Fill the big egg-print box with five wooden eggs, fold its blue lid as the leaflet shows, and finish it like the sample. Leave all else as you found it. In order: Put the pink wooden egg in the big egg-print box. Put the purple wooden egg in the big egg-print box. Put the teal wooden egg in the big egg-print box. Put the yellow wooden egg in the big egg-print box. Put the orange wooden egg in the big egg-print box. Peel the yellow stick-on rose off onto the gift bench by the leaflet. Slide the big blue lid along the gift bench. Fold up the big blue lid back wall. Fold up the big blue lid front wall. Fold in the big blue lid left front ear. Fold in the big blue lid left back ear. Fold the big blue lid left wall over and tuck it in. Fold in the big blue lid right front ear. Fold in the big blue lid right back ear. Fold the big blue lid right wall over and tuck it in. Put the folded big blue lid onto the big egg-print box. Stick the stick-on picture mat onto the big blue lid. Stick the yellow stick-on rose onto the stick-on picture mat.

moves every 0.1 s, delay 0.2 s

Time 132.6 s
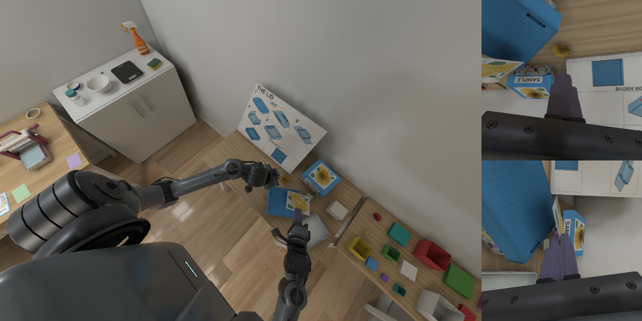C566 R557682274523542588510409541000e508646145 L542679308551583522464497593000e429649282

hold
R500500500
hold
hold
hold
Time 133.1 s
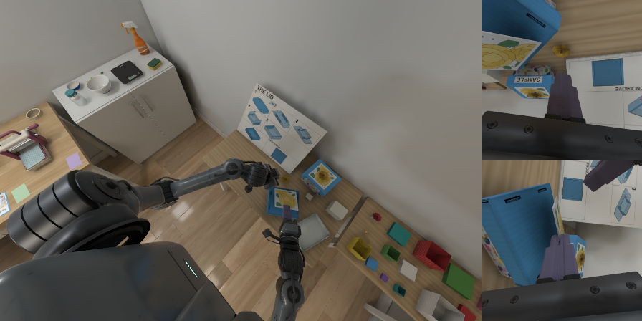C566 R551683276515542589507409542000e509647145 L542679308551583522464497593000e429649282

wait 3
R499507499506500499500 L509503491
R499515497511500498500 L519507481
R499518495513500498500 L527512473
R500516495513499498500 L529516471
R500513497511500498500 L521521480
R500509498508500499500 L510524490
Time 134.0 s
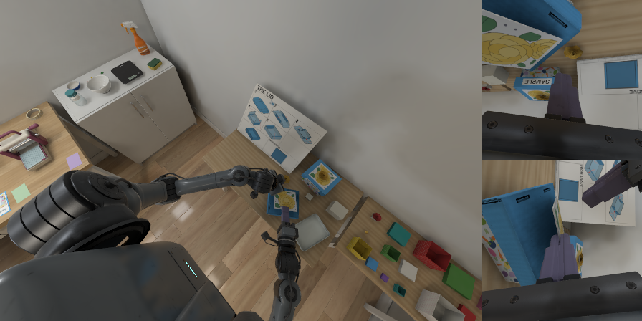C566 R550689275516527595504404527000e510646144 L551683299551583522464497593000e435647289

R499505500504500500500 L502519497
L500512499
L500508499
R500500500500500500513 L500507500
L500505500
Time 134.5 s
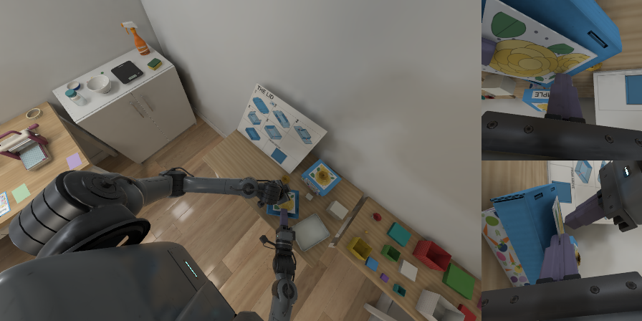C566 R550692274516517597503402517000e511647145 L555693295551583522464497593000e437645292

hold
hold
hold
hold
R499500498
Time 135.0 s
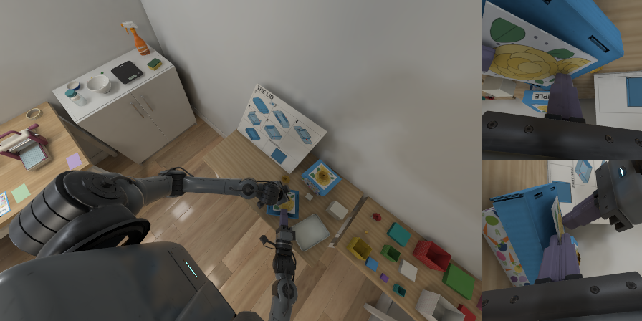C566 R550692274516517597503401517013e511647145 L555693295552583522464498593000e437645292

R498500493
R497501485 L500505500
R497501477
R496501472
R495500473
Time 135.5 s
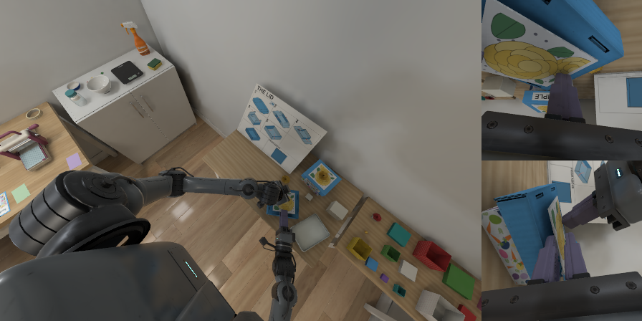C566 R550692271516517597503401517013e509645140 L555694295552583522464498593000e437645292

R497498476 L500502500500501501527
R503495478 L501493501
R509492477 L503484506499500502540
R515488473e509487476 L509481520497502506540
R518485467 L514487534495504511540
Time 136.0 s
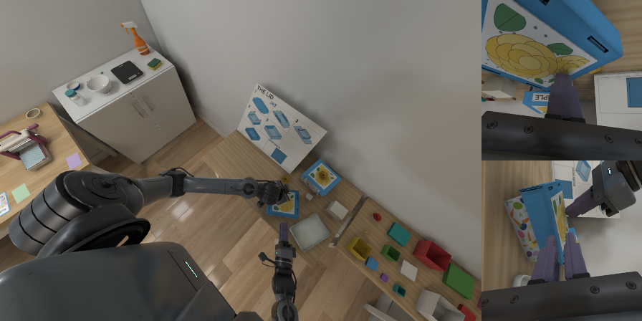C566 R549691258516518597503402517013e508640131 L555693295551583522465497594000e437646292

R521484464 L515495540494505515540
R519485466 L514503538494505516540
R516487471 L510518527494504517500
R511490478 L505533516494502518500
R506495488 L501535507496500514500
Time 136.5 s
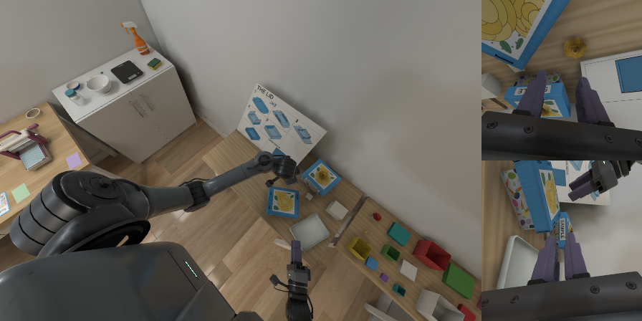C566 R558683240516518597503402517013e512631117 L562688312534594511472499596049e462645281

L499527503498500510500
R499500500 L498515501499500505500
hold
R500500500
hold
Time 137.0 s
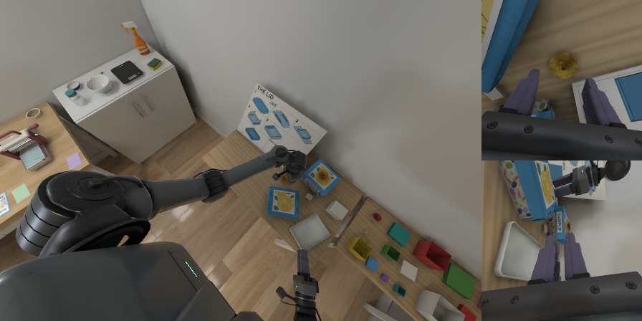C566 R561681234516517597503402517013e513627113 L563702317512599503474500597060e475637287

L500502500500500500495
L500507500
L500512501500500500493
L499516501
L500517501
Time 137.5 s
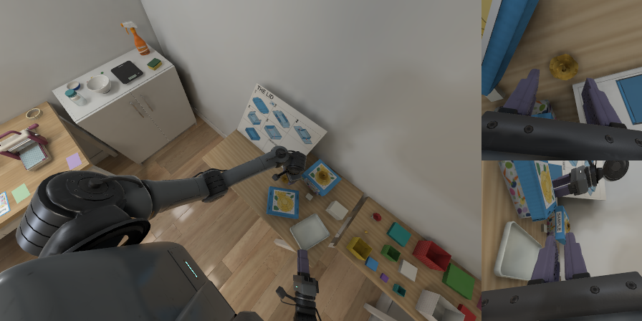C566 R561681234516517597503402517013e513628113 L563704317512599503474500597060e475637287

L500517501
L500514501
L499509500
hold
hold
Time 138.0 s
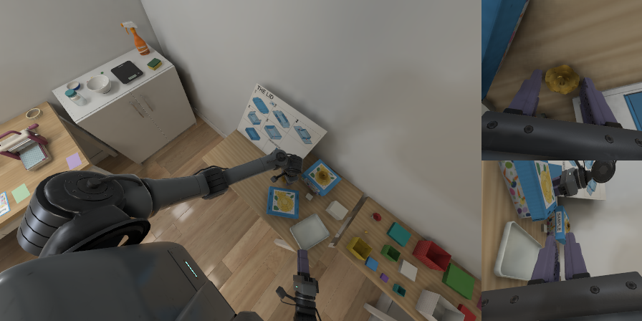C566 R561681234516517597503402517013e513628113 L563713317512599503474500597053e476636289

L500499500500500500495
L500500500
hold
hold
hold
hold
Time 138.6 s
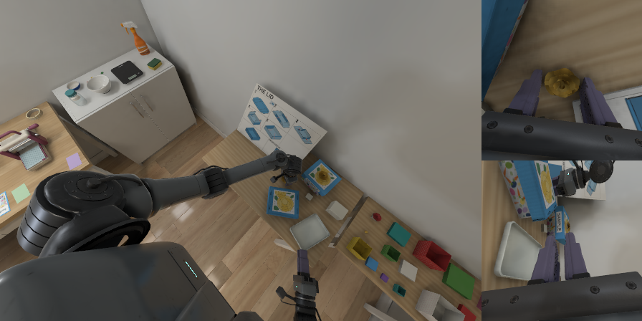C566 R561681234516517597503402517013e513628113 L563713317512599503474500597052e476636289

L500500500500500500497
hold
hold
hold
L500500500500500500497
hold
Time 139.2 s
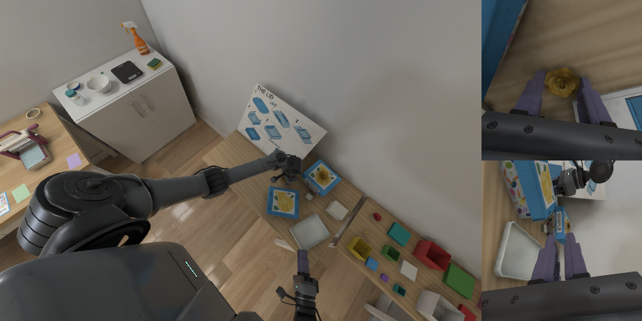C566 R561681234516517597503402517013e513628113 L563713317512599503474500597045e476636289

L500500500500500500497
hold
hold
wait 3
L500490500
L501478500
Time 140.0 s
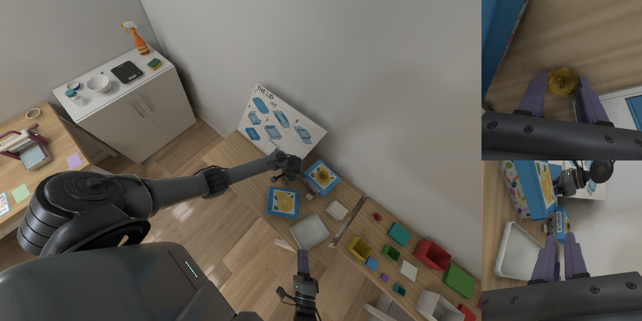C566 R561681234516517597503402517013e513628113 L563713317512599503474500597041e476636289

L501467500500500499500
L500460499501500497500
L499458496501500496500
L498461490501500495500
L494473478501500496500
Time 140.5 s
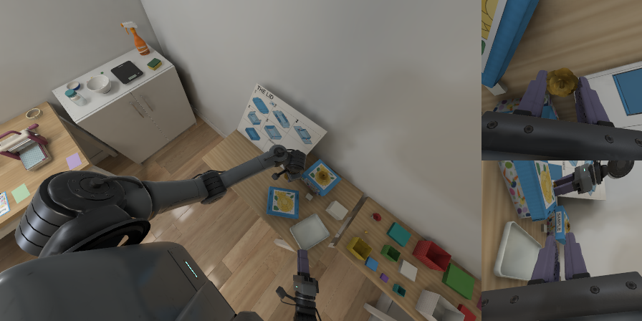C566 R561681234516517597503402517013e513628113 L563695316516599504474500597041e473639284

L488488465501500498500
L486498457
L486502456
L487502458
L488503460
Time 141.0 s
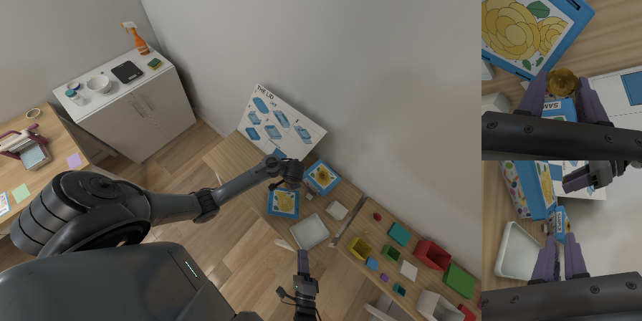C566 R561681234516517597503402517013e513628113 L558688300520598506474500596041e468645271

L490507469499500502500
L493509481499500504500
L497506491
hold
hold
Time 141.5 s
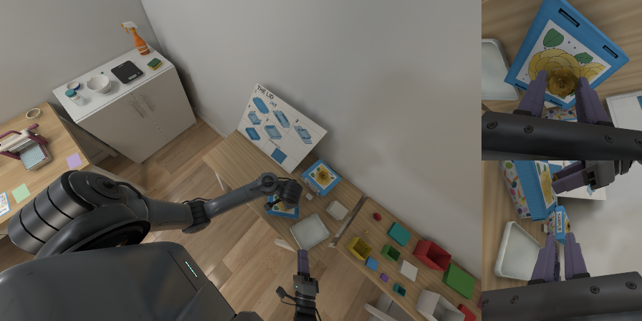C566 R561681234516517597503402517013e513628113 L552691284517598505474500596041e460648263

hold
L501505501499500502500
L502510502498500505500
L502510502
L501508500499500502500
hold
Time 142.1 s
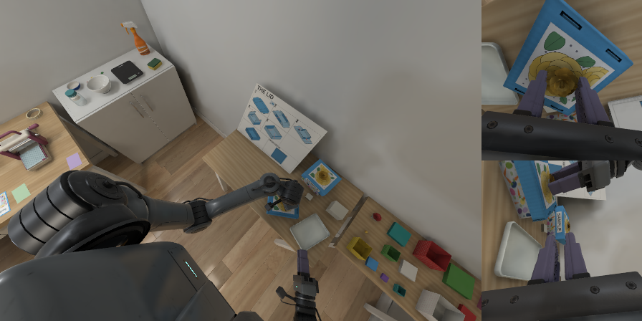C566 R561681234516517597503402517013e513628113 L553693284513599503474500596041e462648263

L500501500500500500500
hold
hold
L500498500
L500495500
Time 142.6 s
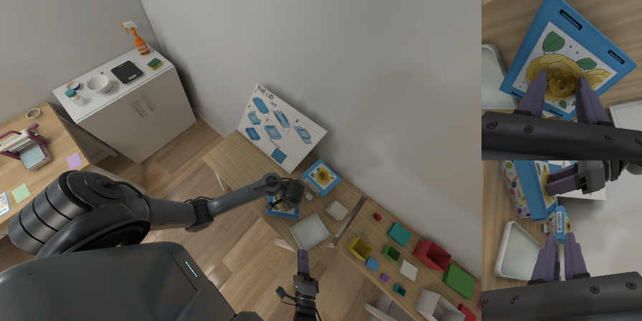C566 R561681234516517597503402517013e513628113 L553695284512599503474500596041e463648264

hold
hold
hold
L500502500
L500503500500500500513
L500502500
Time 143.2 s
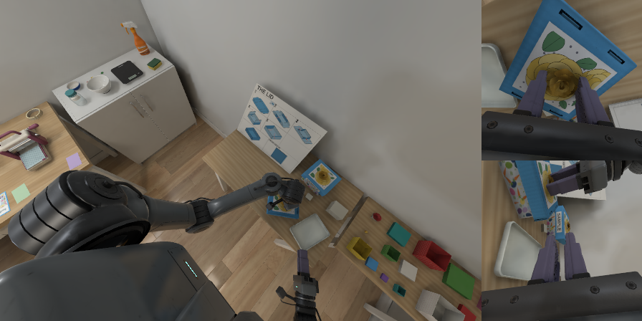C566 R561681234516517597503402517013e513628113 L553694284512599503474500596041e463648264

hold
hold
hold
hold
hold
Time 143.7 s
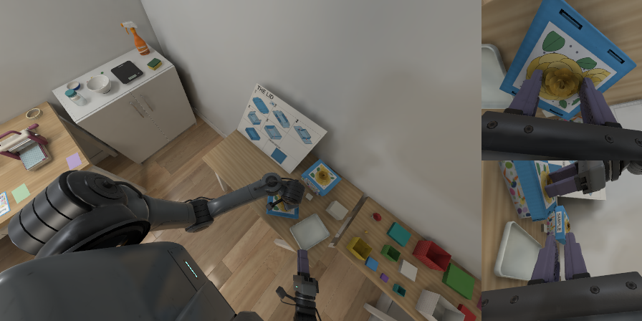C566 R561681234516517597503402517013e513628113 L553695284512599503474500596054e463648264

hold
Le496502499
hold
Le492502499
hold
Le493502500
hold
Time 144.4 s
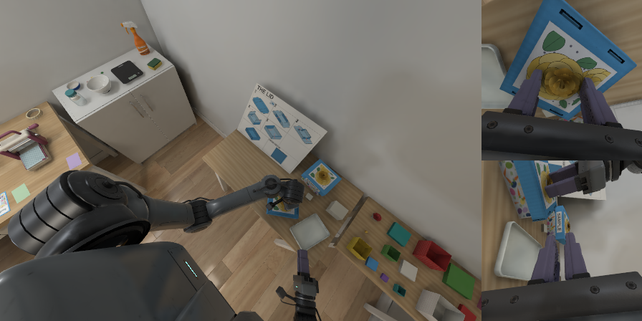C566 R561681234516517597503402517013e513627113 L553695284512599503474501596054e461648263

hold
Le496501502
L500495500500500499500
L499485500501500498500
L495476505502500495500
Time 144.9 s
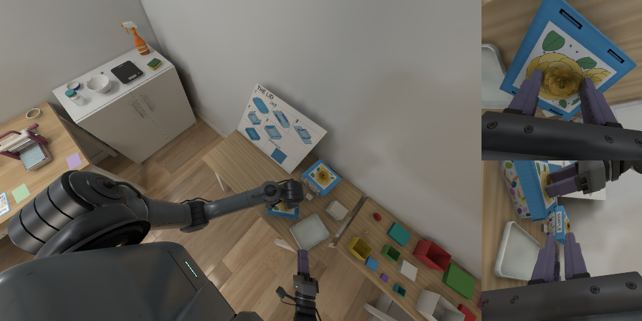C566 R561681234516517597503402517013e513628113 L553695284512599503474501596054e459649264

L484473513502500493500
L473477520502500492500
L467482525502500492500
L465486526502500493500
L465487527502500493500
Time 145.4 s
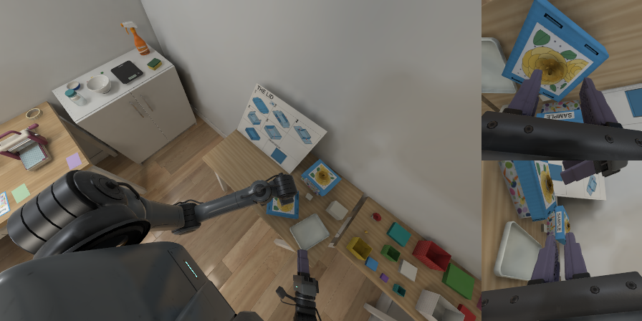C566 R561681234516517597503402517013e513628113 L546683289522597505474501597054e450651261

L468489525502500493500
L473491521502499494500
L482493514502499496500
L492496507
L498500502500500500500
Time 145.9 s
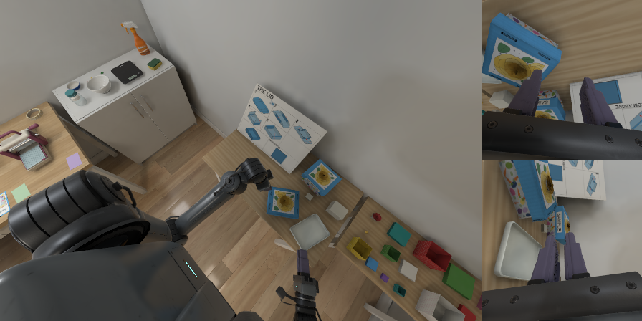C566 R561681234516517597503402517013e513628113 L528676303535593509474501596054e440651246

hold
hold
hold
hold
hold
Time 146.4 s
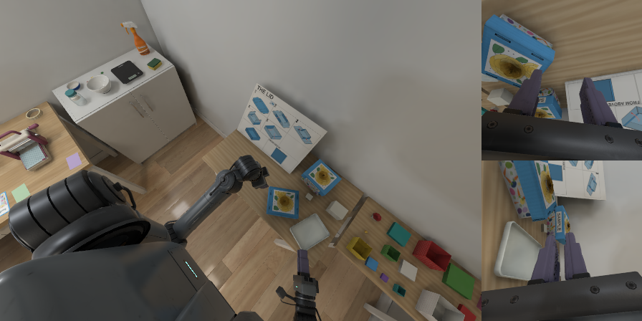C566 R561681234516517597503402517013e513628113 L526676305536593509474501596054e440651243

hold
hold
hold
hold
hold
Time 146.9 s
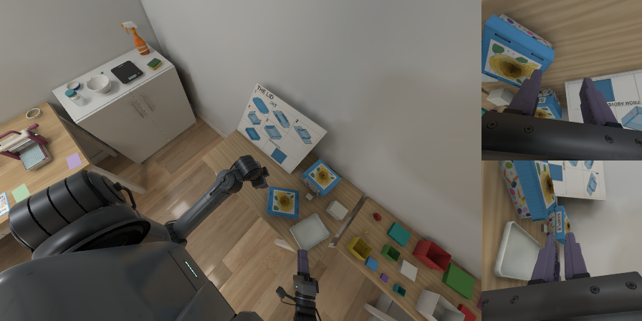C566 R561681234516517597503402517013e513628113 L526676305536593509474501596054e440651243

hold
hold
hold
hold
hold
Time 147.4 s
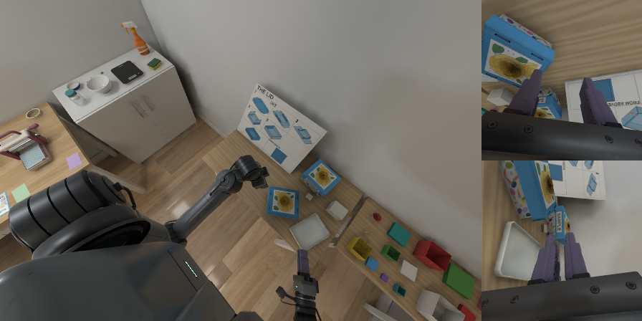C566 R561681234516517597503402517013e513628113 L526676305536593509474501596054e440651243

done
